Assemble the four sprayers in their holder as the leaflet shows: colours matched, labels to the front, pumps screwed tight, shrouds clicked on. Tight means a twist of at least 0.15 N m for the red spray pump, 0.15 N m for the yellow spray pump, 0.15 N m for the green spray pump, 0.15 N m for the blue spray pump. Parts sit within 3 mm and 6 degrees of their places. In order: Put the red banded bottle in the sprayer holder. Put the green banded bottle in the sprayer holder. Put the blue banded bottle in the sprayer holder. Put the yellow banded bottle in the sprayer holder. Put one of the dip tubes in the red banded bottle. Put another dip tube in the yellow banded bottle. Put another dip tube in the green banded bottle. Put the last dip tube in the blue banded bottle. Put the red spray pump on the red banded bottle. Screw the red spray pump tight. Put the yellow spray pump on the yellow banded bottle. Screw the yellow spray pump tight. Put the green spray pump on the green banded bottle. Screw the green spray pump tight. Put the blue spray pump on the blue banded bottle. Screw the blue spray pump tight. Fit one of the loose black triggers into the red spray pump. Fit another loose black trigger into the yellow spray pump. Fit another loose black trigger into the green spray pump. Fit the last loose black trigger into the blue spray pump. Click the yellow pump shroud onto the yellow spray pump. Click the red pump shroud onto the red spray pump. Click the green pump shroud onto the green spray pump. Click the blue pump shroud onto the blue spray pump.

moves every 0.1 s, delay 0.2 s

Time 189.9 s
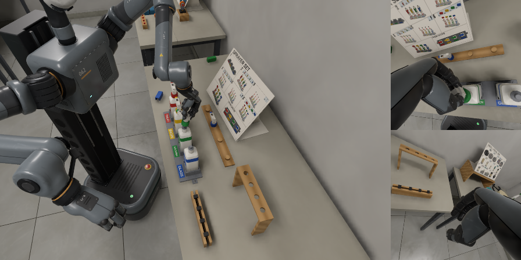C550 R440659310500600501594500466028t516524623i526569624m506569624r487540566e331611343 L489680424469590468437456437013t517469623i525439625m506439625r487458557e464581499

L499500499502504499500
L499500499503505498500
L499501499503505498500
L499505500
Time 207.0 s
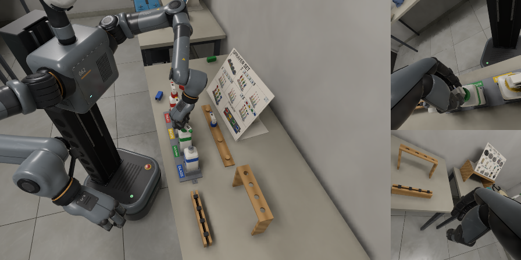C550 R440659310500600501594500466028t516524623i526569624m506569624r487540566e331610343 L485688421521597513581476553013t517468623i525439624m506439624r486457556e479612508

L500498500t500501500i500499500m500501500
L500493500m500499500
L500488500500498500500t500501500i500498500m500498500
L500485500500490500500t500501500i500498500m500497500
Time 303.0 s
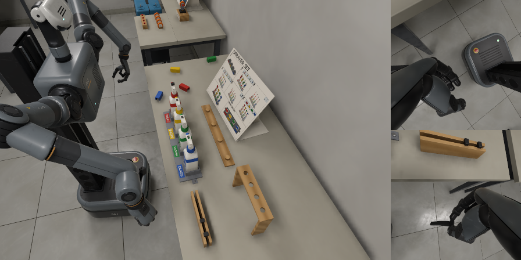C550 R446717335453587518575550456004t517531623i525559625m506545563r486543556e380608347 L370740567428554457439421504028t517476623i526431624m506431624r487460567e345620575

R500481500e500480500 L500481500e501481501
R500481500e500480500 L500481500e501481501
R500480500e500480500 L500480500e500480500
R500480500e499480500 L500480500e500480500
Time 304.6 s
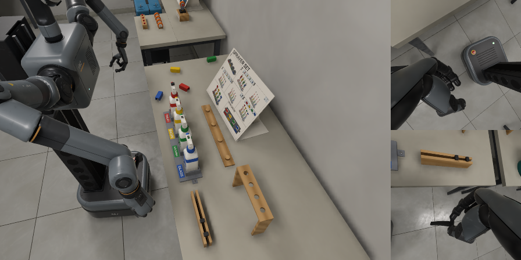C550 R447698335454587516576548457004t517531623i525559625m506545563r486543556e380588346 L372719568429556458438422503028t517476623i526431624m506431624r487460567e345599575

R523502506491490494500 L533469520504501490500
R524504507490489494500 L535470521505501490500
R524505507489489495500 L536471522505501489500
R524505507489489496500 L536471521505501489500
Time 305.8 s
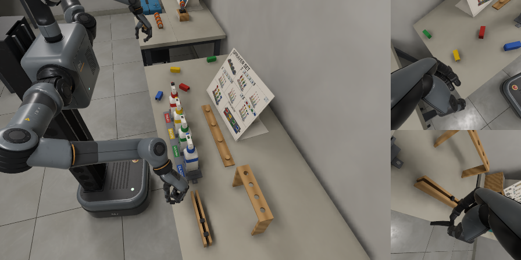C550 R479703341477586455597519486004t517531623i525559625m506545563r486543556e389616334 L419681590462590479409460491028t517476623i526431624m506431624r487460567e335599570

R524506507487490500500 L541471496506501489500
R524506506487491501500 L541472494506502489500
R524506506487491501500 L541472492506502489500
R524507506486490501500 L541472492506501489500e513506509
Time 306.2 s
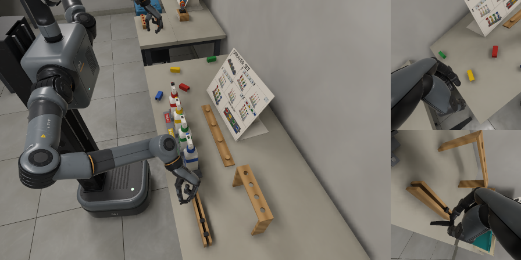C550 R490705343485576437599517498004t517531624i525559625m506545563r486543556e395635334 L438668589478597488403477490028t517476623i526431624m506431624r487460567e339600572

R523509506486491501500 L540475492506501489500
R521512506488492501500 L538480493505501489500
R515517505492495501500 L527494495504501492500
R507519502496497501500 L514508497502501496500
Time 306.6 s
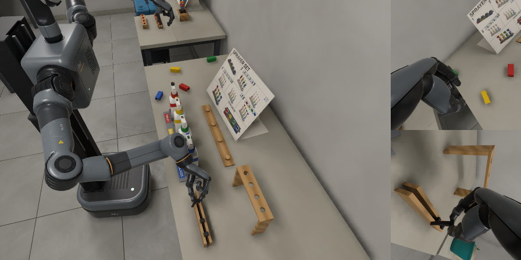C550 R501708345494561421598519507004t517531624i525559625m506545563r486543556e404648338 L457656586494600498401494491028t517476623i526431624m506431624r487460567e345601576

R502512500 L505509498501500498500
R500503500
R499501500500500499500
R499501500
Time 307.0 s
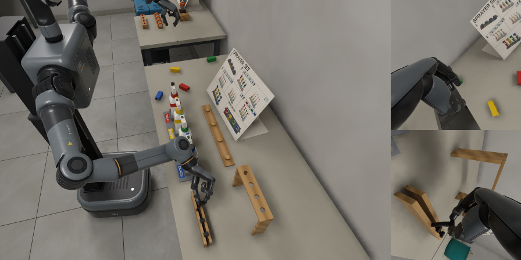C550 R504714346496556417597521510004t516531623i525559625m506545563r486543556e408654342 L463658585499600501400499492028t517476623i526431624m506431624r487460567e349602578

hold
hold
R500501500501502499500
R499501500503504498500
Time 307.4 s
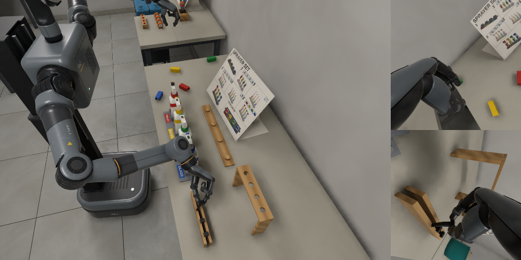C550 R504714346497556417597521510004t516531623i525559625m506545563r486543556e408654342 L463658585500600501400500491028t517476623i526431624m506431624r487460567e349602578

R499502500503505498500
R499503500503504498500 L500500500
R500506499502503498500t505513496
R500508499
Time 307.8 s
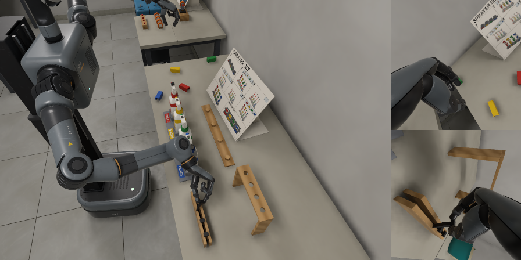C550 R504714346494559420598518505004t516531623i525559625m506545563r486543556e408655342 L463658585500600501400500491028t517476623i526431624m506431624r487460567e349602578

R500507499
R502503500
R503502500
R503502499
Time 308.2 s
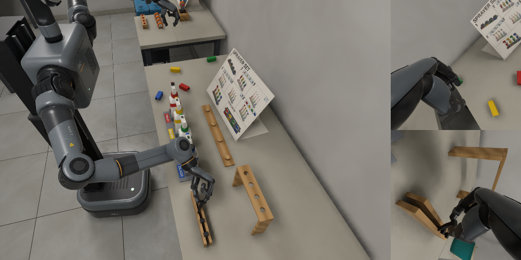C550 R504716347493560420599516504004t516531623i525559625m506545563r486543556e408656343 L463658585500600501400500491028t517476623i526431624m506431624r487460567e349602578

R500501499501500495500
R496500498503500490500
R491502497504500486500
R488504496504500483500
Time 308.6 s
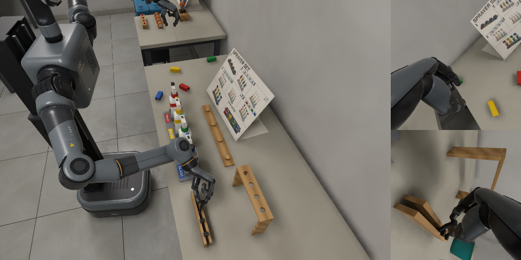C550 R504717347496561421599512504004t517531623i525559625m506545563r486543556e408657343 L463658585500600501400500491028t517476623i526431624m506431624r487460567e349602578

R488506496504500482500
R490508497504500483500
R493511497503500487500
R496513497502499492500
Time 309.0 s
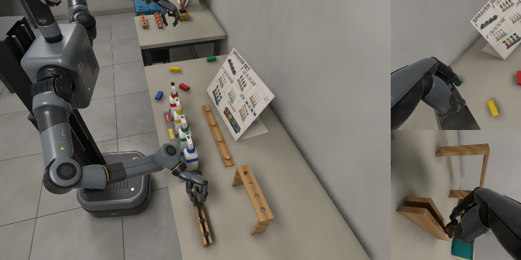C550 R500719345512565425599486503004t517531623i525559625m506545563r486543556e399657339 L463658585500600501400500492028t517476623i526431624m506431624r487460567e349602578

R498514497
R499512499
R499511499
R500511499
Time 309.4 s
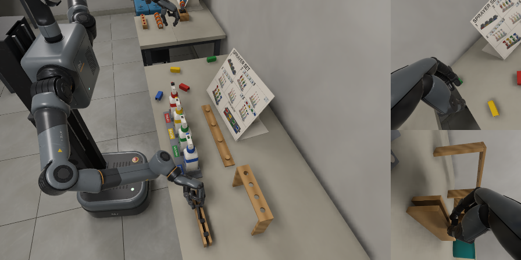C550 R499723344519565427597476504005t517531623i525558624m506545563r486543556e395659339 L463657585500600501400500492028t517476623i526431624m506431624r487460567e349602578

hold
Rt501513496
R499511499
R499511499501500502500
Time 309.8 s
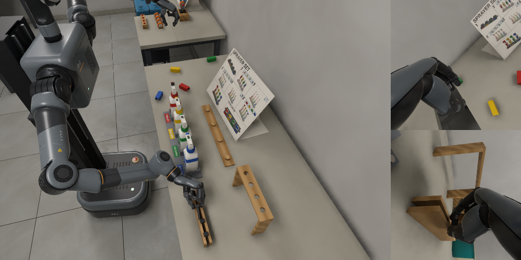C550 R499723344520565426597475504005t517530623i525558624m506545563r486543556e395660339 L462658585500600501400500492028t517476623i526431624m506431624r487460567e349601578

hold
R499510499
R499503499501500502500e502494498
R499496500e501491497
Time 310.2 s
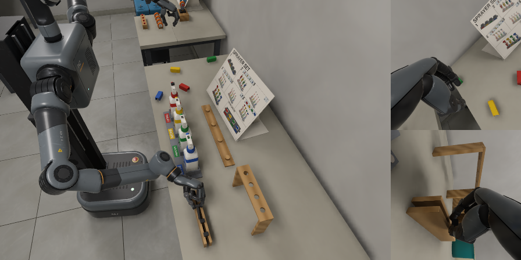C550 R499723344520564426596474504002t516533623i524558624m506545563r486543556e395660339 L462658585500600501400500492028t517476623i526431624m506431624r487460567e349602578

R500491500500500501500
R501487500499500499500
R500478501
R500467502500499501500
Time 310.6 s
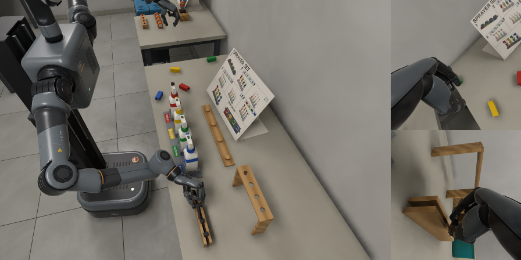C550 R499721344520565427597475504003t515532623i525558624m506545563r486543556e395657338 L463658585499600501400500491028t517476623i526431624m506431624r487460567e349601578

R499458504500498503500
R498452507499496505500e499462491
R496451514499492508500
R495452520499489511500
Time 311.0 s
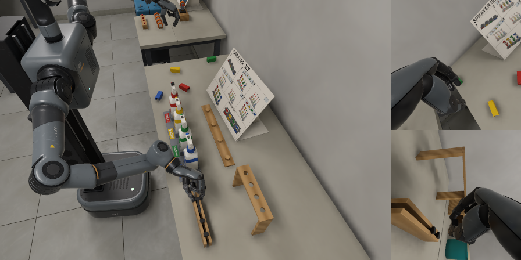C550 R499705346520565427597477506004t515531623i525558624m506545563r486543556e394649336 L463658585500600501400500491028t517476623i526431624m506431624r487460567e349601578

R493455527498486514500
R492461532497483517500
R491468536497481519500
R491474538497479519500
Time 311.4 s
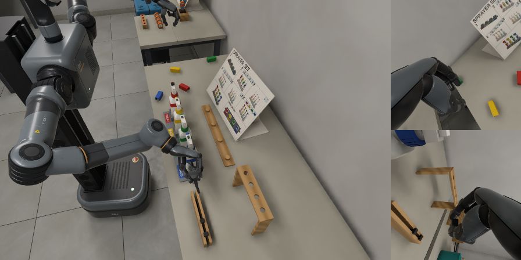C550 R496685356522567429597496526004t515531623i525558624m506545563r486543556e393629333 L463658585500600501400500491028t517476623i526431624m506431624r487460567e349602578

R491480538496478519500
R490485538496478520500
R490489538496478520500
R491492539496478519500
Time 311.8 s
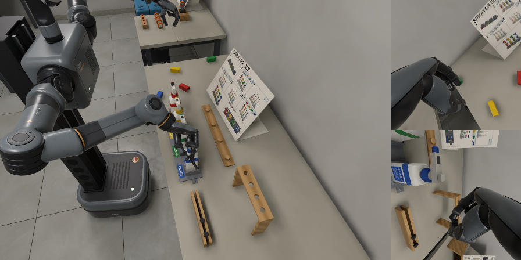C550 R492674373525569432580525554004t515531623i525558624m506545563r486543556e393619335 L463658585500600501400500491028t517476623i526431624m506431624r487460567e349602578

R491495539496477518500
R491496539495477518500
R490497539495477518500
R491498539495477518500
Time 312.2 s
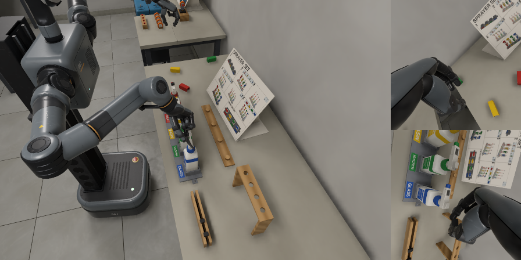C550 R488671390528572436547548574004t515531623i525558624m506545563r486543556e403626336 L463658585500600501400500491028t517476623i526431624m506431624r487460567e349602578

R491498538494477518500
R491498538494477517500
R491498539494476516500
R490498539494476516500e535502531
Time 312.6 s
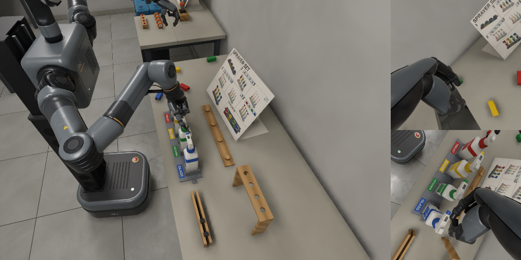C550 R483670407531574441503562579004t515531623i525558624m506545563r486543556e420634344 L463658585500600501400500491028t517476623i526431624m506431624r487460567e349602578

R490498539493476516500e534489534
R490498539493476515500e530478533
R490498539493476515500e527472535 Le500500500
R490498538493476514500e524470539
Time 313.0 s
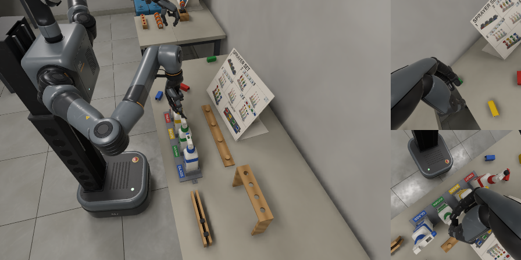C550 R479669425534576445460565565004t515531623i525558624m506545563r486543556e436634358 L463657585500600501400500491028t517476623i526431624m506431624r487460567e349602578

R491497538493476514500e521470543
R491498538493476514500e518472547
R490501538493476513500e513472548
R491505535493477512500e509475549
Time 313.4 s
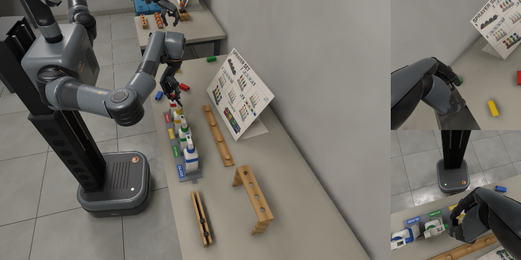C550 R475668442536578449427558536004t515531623i525558624m506545563r486543556e447621376 L463658585500600501400500491028t517476623i526431624m506431624r487460567e349602578

R494511524495484508500e504483535
R497516512498492504500e501491519
R499512503t505513497e500497507
hold
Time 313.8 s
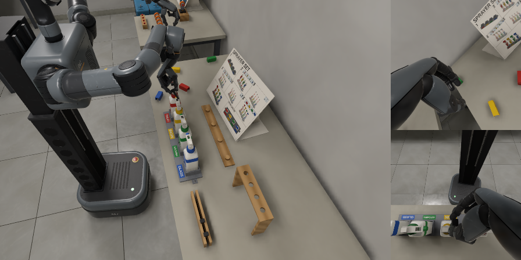C550 R472672455538579453412547508004t515531623i525558624m506545563r486543556e451610396 L463658585500600501400500491028t517476623i526431624m506431624r487460567e349601578

hold
hold
R499500500505497500500
R499500499509495501500
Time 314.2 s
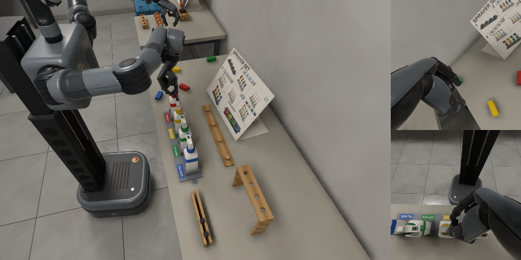C550 R472674455539580453412547507005t516531623i525558624m506545563r486543556e451610398 L463658585500600501400500492028t517476623i526431624m506431624r487460567e349602578

R499500498511494501500
R499500498511494501500
R499500498510494501500
R499500500510494500500
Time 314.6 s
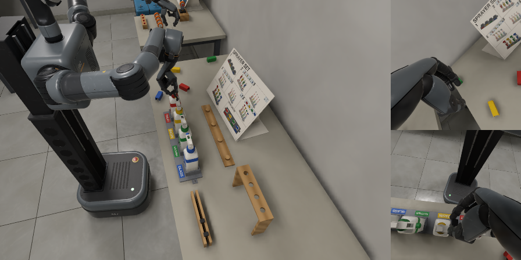C550 R472674455541585467411545506005t516531623i525558624m506545563r486543556e450610392 L463658585500600501400500491028t517476623i526431624m506431624r487460567e349602578

R499503500
R499506499502499500500
R499505499
R498502500
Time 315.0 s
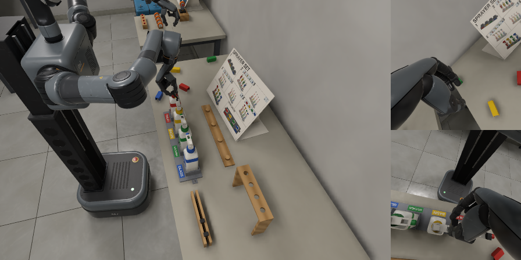C550 R471675455542588480410544505005t516531623i525558624m506545563r486543556e449612385 L463658585500600501400500492028t517476623i526431624m506431624r487460567e349602578

R497501499
R496501499500500501500
R500500500499500505500t502514496
R505500501497500510500
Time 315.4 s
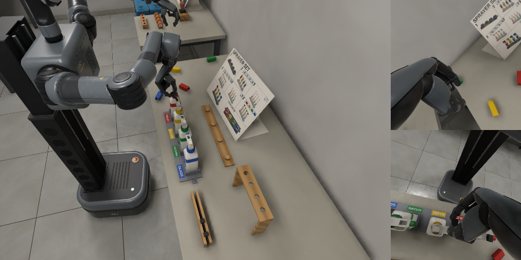C550 R470677455542588480410544505005t516531623i525558624m506545563r486543556e449613384 L463658585500600501400500491028t517476623i526431624m506431624r487460567e349602578

R509502502495500514500
R512505503495500517500e507507525
R512507504495501518500e507510529
R510508504495500516500
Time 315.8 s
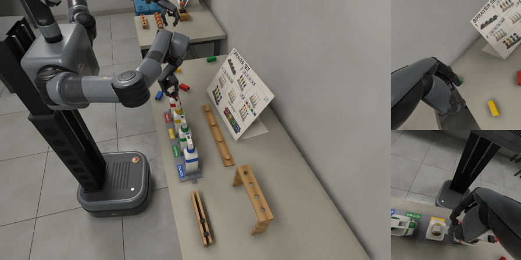C550 R472677456526593476404528503004t515531623i525558624m506545563r486543556e450615389 L463658585500600501400500491028t517476623i526431624m506431624r487460567e349602578

R506511503497500512500
R504512502498500507500e502504517
R502512501e500498510
R500510501500500500500e501499506
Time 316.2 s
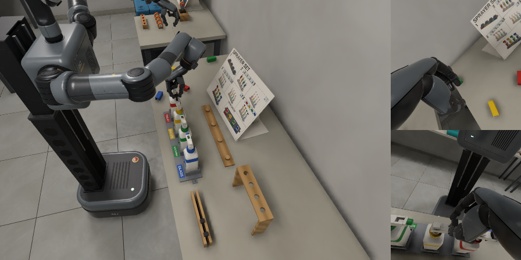C550 R475682457505595470400506503004t515531623i525558624m506545563r486543556e453620401 L463658585500600501400500491028t517476623i526431624m506431624r487460567e349602578

hold
R500501500
hold
hold
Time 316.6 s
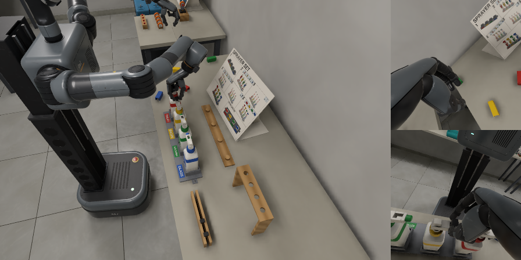C550 R476685457504595470400505503004t515531623i525558624m506545563r486543556e453620404 L463658585500600501400500491028t517476623i526431624m506431624r487460567e349601578

Rt503510497i499491497
Rt501504499i500497499
Rt500499500i500501500
Rt500499500i500501500
Rt500498500i500501500
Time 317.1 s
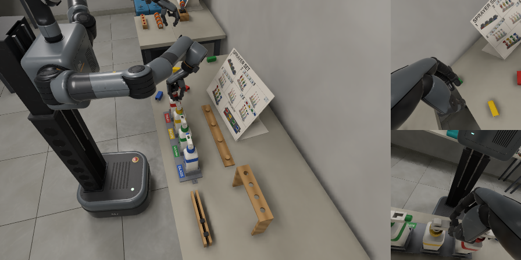C550 R476685457504595470400505503005t515531623i525559625m506545563r486543556e453620404 L463658585500600501400500491028t517476623i526431624m506431624r487460567e349601578

Rt500498500i500502500
Rt501494500i501507500m500500502r500499502
Rt501491500i501511500m500499505r500498506
Rt502493500m500498507r500497506
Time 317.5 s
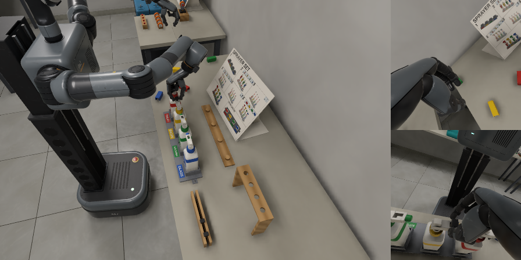C550 R476685457504595470400505503008t515528623i525561625m506545563r486543556e453620404 L463658585500600501400500491028t517476623i526431624m506431624r487460567e349601578

Rm500499508r500498507
Rm500500506r500499505
Rm500501504r500500504
hold
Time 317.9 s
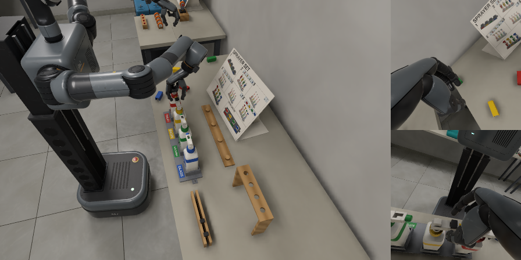C550 R476685457504595470400505503020t516521623i526571625m506543570r487540562e453620404 L463658585500600501400500491028t517476623i526431624m506431624r487460567e349601578

Rm500500501
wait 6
R500499500
R500498500
R500496500
R499488500
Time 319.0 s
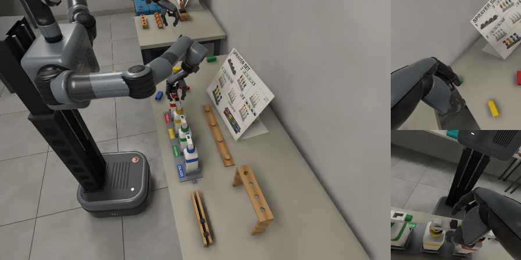C550 R476685457504595470400505503021t517520623i526572625m506544575r487540566e453620404 L463658585500600501400500491028t517476623i526431624m506431624r487460567e349601578

R499477500
R500465499
R499455499e496478498
R499451500e495475501
